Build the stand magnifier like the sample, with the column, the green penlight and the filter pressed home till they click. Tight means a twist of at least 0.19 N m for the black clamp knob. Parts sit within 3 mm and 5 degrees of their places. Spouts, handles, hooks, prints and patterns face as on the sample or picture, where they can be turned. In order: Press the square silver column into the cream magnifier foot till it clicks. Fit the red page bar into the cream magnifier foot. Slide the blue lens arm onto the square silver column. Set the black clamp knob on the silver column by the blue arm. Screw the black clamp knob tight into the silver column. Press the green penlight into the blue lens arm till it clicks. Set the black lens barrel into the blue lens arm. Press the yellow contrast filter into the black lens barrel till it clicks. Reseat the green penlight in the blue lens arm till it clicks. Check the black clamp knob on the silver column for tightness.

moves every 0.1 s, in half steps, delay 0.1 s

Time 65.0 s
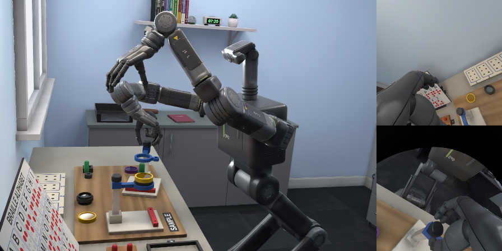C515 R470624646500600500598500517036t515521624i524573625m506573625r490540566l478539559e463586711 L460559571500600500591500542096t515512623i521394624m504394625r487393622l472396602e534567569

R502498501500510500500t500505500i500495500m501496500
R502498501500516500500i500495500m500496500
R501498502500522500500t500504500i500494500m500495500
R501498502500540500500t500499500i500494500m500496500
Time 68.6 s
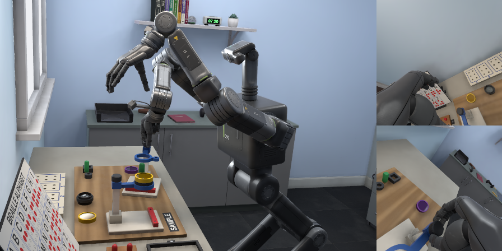C515 R470624646500600500462500592024t516526624i524565626m507565625r490542556l478541551e483550695 L460559571500600500591500542096t515512623i521394624m504394625r487393622l472396602e534567569

R501498502500448500500t499499500i500501500m500502500e502488520
R500498500500426500500t499498500i500502500m500503500
R500498500500406500500t499497500i500503500m500503500
R501498502500396500500t499495500i500507500m500505500r500499502l500499502e488492572
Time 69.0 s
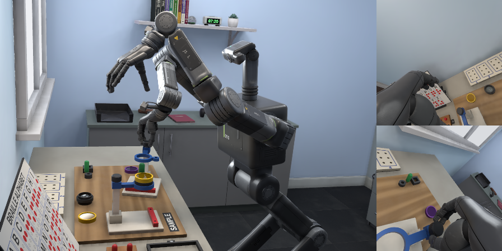C515 R470624646500600500420500559029t516524625i524567626m507568625r490542556l478541551e482548703 L460559571500600500591500542096t515512623i521394624m504394625r487393622l472396602e534567569

R501498502500394500500t500498500i500506499r500498506l500499503
R502498501500394500500t500499500i500503499
R502498501499396498500l501499505e479522603
R502498501499394498500r500500502
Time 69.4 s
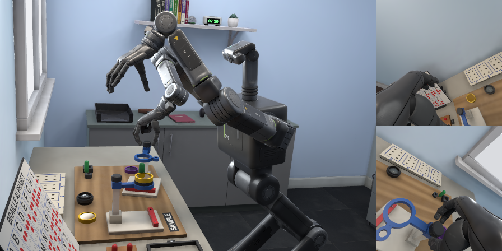C515 R470624646501600501401501484036t515521625i524573625m507572625r490540562l478540555e478550723 L460559571500600500591500542096t515512623i521394624m504394625r487393622l472396602e534567569

R501498502498396501500r500500502l501499504
R501498502498402501500r500500502e485554590
R501498502500406500500r500500502
R502498501500412500500r500500502
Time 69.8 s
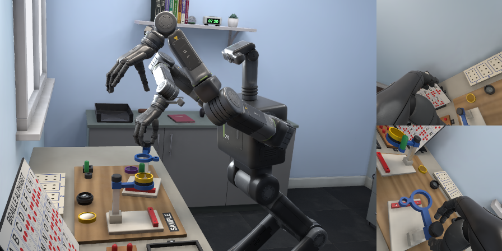C515 R470624646500600501439501421036t515521625i524572625m507572625r490540565l479539559e474561742 L460559571500600500591500542096t515512623i521394624m504394625r487393622l472396602e534567569

R502498499498418501500
R500498500500420500500
R501500502500422500500
R502500501500420500500
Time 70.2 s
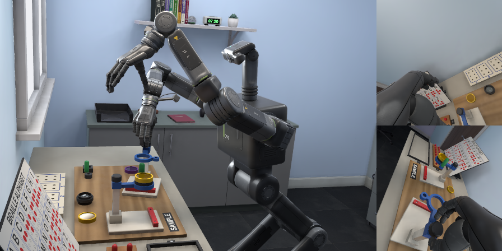C515 R470624646500600500496500400036t515521625i524572625m507572625r490540566l479539559e471573748 L460559571500600500591500542096t515512623i521394624m504394625r487393622l472396602e534567569

R502500501500414500500
R502498499500406500500
R502498499500400500500e474534433
R502498499500398500500
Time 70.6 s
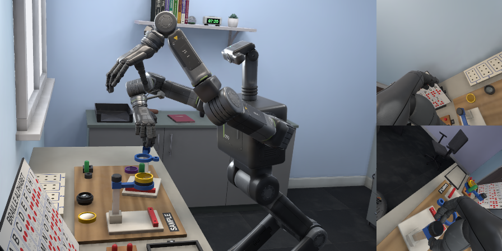C515 R470624646500600500560500420036t515521625i524572625m507572625r490540566l479539559e465583739 L460559571500600500591500542096t515512623i521394624m504394625r487393622l472396602e534567569

R504498499500394500500
R504500501501392502500e488516403
R502500501501398502500
R502498499501412502500e502498416
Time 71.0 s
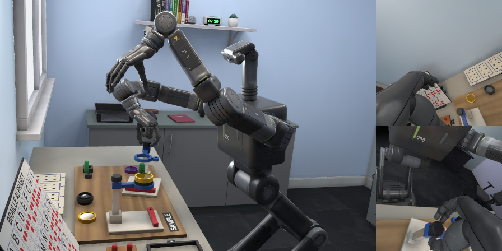C515 R470624646500600500599500486036t515521625i524572625m507572625r490540566l479539559e463587719 L460559571500600500591500542096t515512623i521394624m504394625r487393622l472396602e534567569

R502498499501432502500
R502498501501466502500
hold
hold
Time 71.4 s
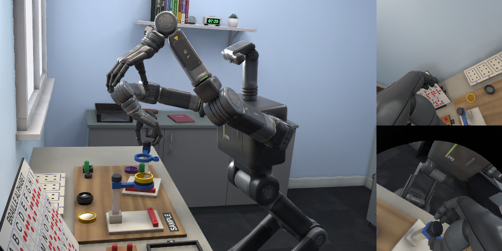C515 R470624646500600499599500517036t515521625i524572625m507572625r490540566l479539559e463586711 L460559571500600500591500542096t515512623i521394624m504394625r487393622l472396602e534567569

hold
R501498502500504500500t500505500i500496500m500495500
R501498502500508500500t500506500i500495500
R502498501500514500500i500495500m500495500
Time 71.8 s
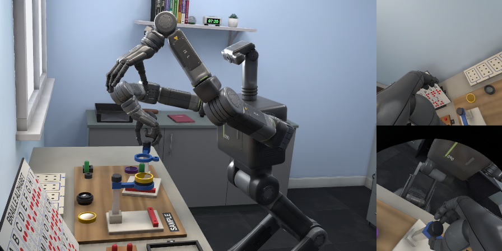C515 R470624646500600500599500514029t515525625i524569625m507569625r490540566l479539559e463587712 L460559571500600500591500542096t515512623i521394624m504394625r487393622l472396602e534567569

R502498501500524500500t500505500i500495500m500495500
R501498502500540500500t499500500i500495500m500495500e498498536
R501498502500558500500i500495500m500497500
R501498504501580502500t501506499i499499500m500498499e502496575
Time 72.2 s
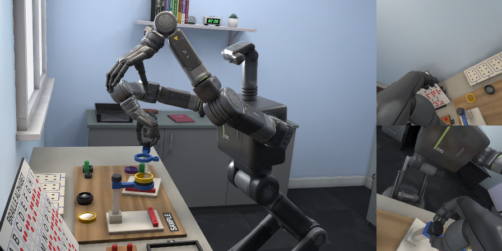C515 R470624646500600500599500485025t514525625i524565626m507565626r490540566l479539559e463586719 L460559571500600500591500542096t515512623i521394624m504394625r487393622l472396602e534567569

R501498502500596500500t502511498i499498499m500497498r500500498l500501498
R501498502498602501500t503515496i499496498m499495497r500500497l501500497e513486592
R501498502498604501500t503513496l501501497
R502498501498600501500i499493498m500493498r500500497l501501497e524466574
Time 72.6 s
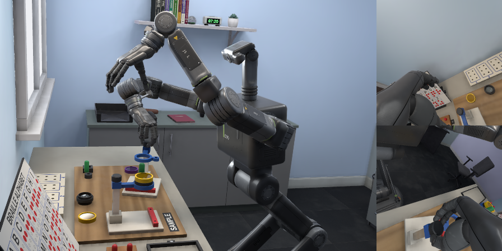C515 R470624646499600501562501421022t515528624i524566625m506565625r490540563l479539557e465583738 L460559571500600500591500542096t515512623i521394624m504394625r487393622l472396602e534567569

R502496501498598501500t502511497r500500497
R502496501498592501500m500493498l500500498e532440543
R502496499498584501500r500501497l500500498
R502496499500580500500
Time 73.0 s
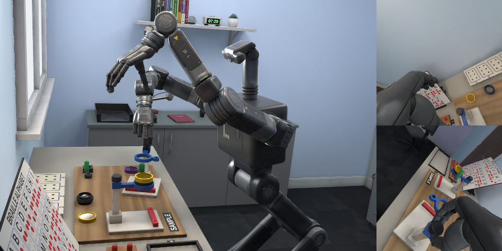C515 R470624646500600500498500400022t515528624i524565625m506565625r490540560l479540554e471572748 L460559571500600500591500542096t515512623i521394624m504394625r487393622l472396602e534567569

R504496499500578500500r500501497l500501498
R504496501500580500500e522438475
R504496501500584500500
R502496499500588500500r500501499l500501499e508456443
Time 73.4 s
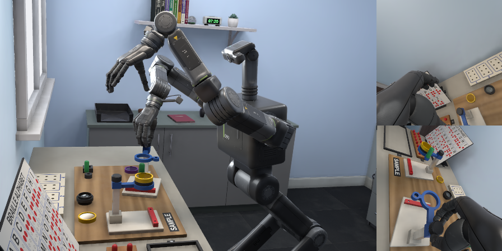C515 R470624646501600500442501419022t515528624i524565625m506565625r490541557l478541552e476559743 L460559571500600500591500542096t515512623i521394624m504394625r487393622l472396602e534567569

R502496499500594500500
R504496499500598500500
R504496499501602502500r500501499e520450394
R502496499502604501500
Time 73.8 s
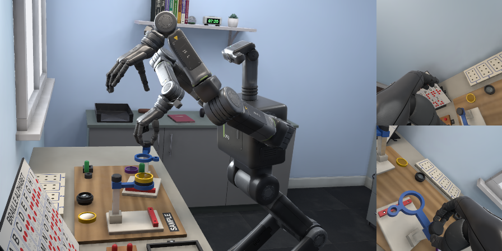C515 R470624646500600499402500479022t515528624i524565625m506565625r490542556l478542551e478550725 L460559571500600500591500542096t515512623i521394624m504394625r487393622l472396602e534567569

R502496499502604499500e523474397
R502496499500606500500
R502496499500604500500
R502496501501604498500t503513498e514506423
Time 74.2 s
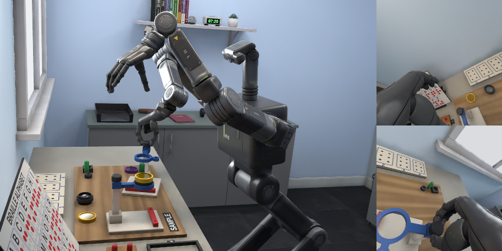C515 R470624646499600499415500553022t514527624i524565625m506565625r490543556l478542551e482547705 L460559571500600500591500542096t515512623i521394624m504394625r487393622l472396602e534567569

R502496501501598498500
R502496499500586500500
R502498501499562498500
R502498501499532498500
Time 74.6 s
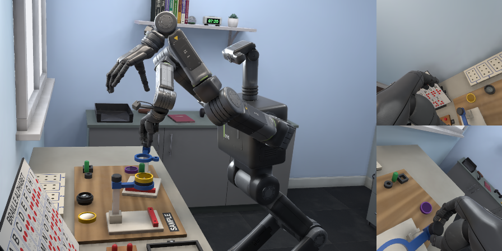C515 R470624646499600500462500593022t514528625i524565625m506565626r490543556l478542551e484550695 L460559571500600500591500542096t515512623i521394624m504394625r487393622l472396602e534567569

hold
Rt504513496
hold
R502496501500498500500t502507498i499497499m500496498
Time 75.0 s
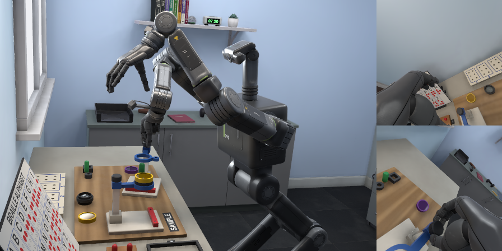C515 R470624646500600500466500594022t515528625i524565625m506565626r490543556l478542551e484550694 L460559571500600500591500542096t515512623i521394624m504394625r487393622l472396602e534567569

R501496504500492500500t499500500i500499500m500499500
R501496504500480500500t499499500i500501500m500501500
R501496504500462500500t499499500i500501500m500502500
R501498502500440500500t499499500i500502500m500503500e501488525
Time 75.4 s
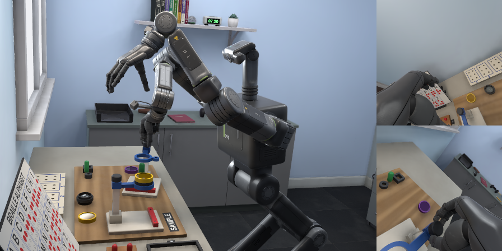C515 R470624646500600500451500587026t515525625i524566625m506566626r490543556l478542551e483549697 L460559571500600500591500542096t515512623i521394624m504394625r487393622l472396602e534567569

R501498502500416500500t499498500i500503500m500503500
R501498502500402500500t500494500i500506500m500506500r500498502l500499501
R501498502500396500500t501495500i500504500r500498506l500499503e486496577
R501498502500396500500t501498500m500503500r500500505l500499503
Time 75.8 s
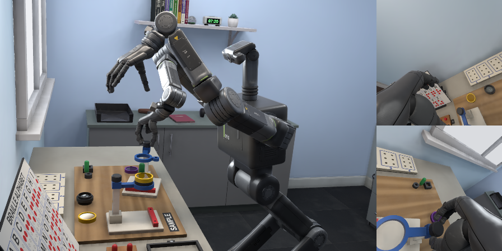C515 R470624646500600500406500535036t514521625i524572625m506572626r490541559l478541552e482547709 L460559571500600500591500542096t515512623i521394624m504394625r487393622l472396602e534567569

R502498501500396500500r500500503l501498505e479516596
R502498501500394500500r500500502l501499503
R502498501500394500500r500500502l500500503e478542607
R502498501500398500500r500500502l500500502
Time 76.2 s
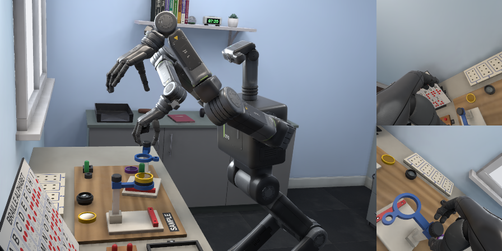C515 R470624646500600501410500457036t515521625i524572625m506573626r490541563l478540557e477553731 L460559571500600500591500542096t515512623i521394624m504394625r487393622l472396602e534567569

R502498501500402500500r500500502
R501500502499408498500r500500502l501500501e489552568
R501500502499416498500l501500501
R500498500498420501500r500499501
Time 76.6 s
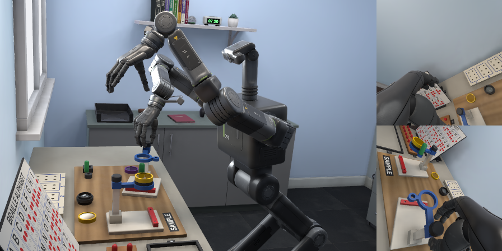C515 R470624646500600501458501409036t515521625i524572625m506573626r490541565l479539559e474564746 L460559571500600500591500542096t515512623i521394624m504394625r487393622l472396602e534567569

R500498500500422500500r500499501
R500498500500422500500
R502500499500418500500
R502500501500410500500
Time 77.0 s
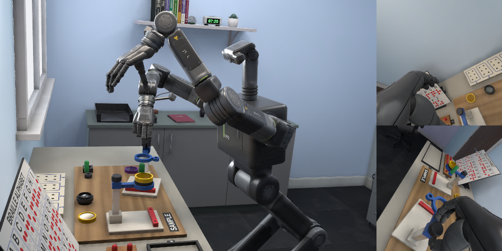C515 R470624646500600500517501401036t515521625i524572625m506573626r490540566l479539559e469576746 L460559571500600500591500542096t515512623i521394624m504394625r487393622l472396602e534567569

R502498501500404500500
R502498499500398500500e474534428
R504500499500394500500
R504498499500394500500
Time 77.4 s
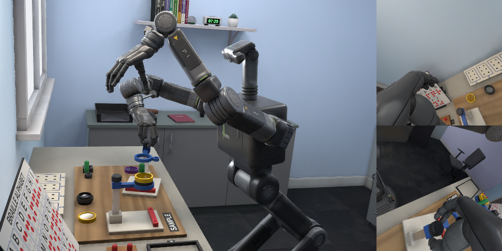C515 R470624646500600500580500440036t515521625i524572625m506573626r490540566l479539559e464584732 L460559571500600500591500542096t515512623i521394624m504394625r487393622l472396602e534567569

R502500501501394502500e490508398
R502498499501404502500
R502498501501418502500
R502498501501446502500
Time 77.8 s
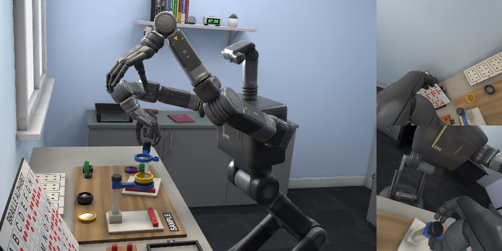C515 R470624646501600499600499508036t515521625i524572625m506573626r490540566l479539559e463587714 L460559571500600500591500542096t515512623i521394624m504394625r487393622l472396602e534567569

hold
hold
hold
R501498502500504500500t500503500i500499500m500498500
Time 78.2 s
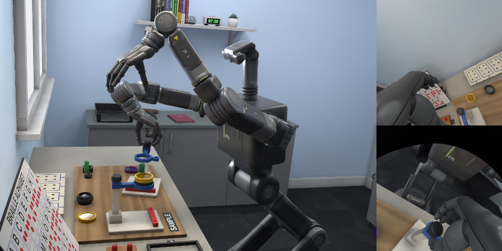C515 R470624646500600499599500517036t515521625i524572625m506573626r490540566l479539559e463587711 L460559571500600500591500542096t515512623i521394624m504394625r487393622l472396602e534567569

R501498502500508500500t500507500i500495500m500494500
R502498501500514500500e500496513
R502498501500524500500t500506500i500495500m500494500
R501498502501540502500t500501500i500495500m500494500
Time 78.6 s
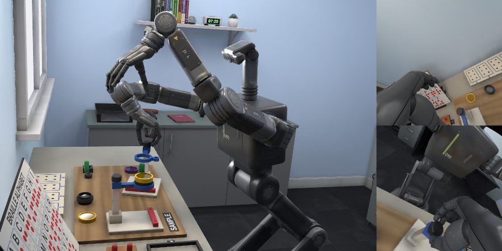C515 R470624646500600500600500505026t515526625i524567625m506567626r490540566l479539559e463586714 L460559571500600500591500542096t515512623i521394624m504394625r487393622l472396602e534567569

R502498501500558500500t500500499i500495500m500494499e499498552
R503498503500580500500t501506499i499499500m500498499
R501500504500596500500t502512497i499499499m500498498r500500498l500500499e506494590
R499498502498602501500t503516496i499497498m500496497r500500497l500500497
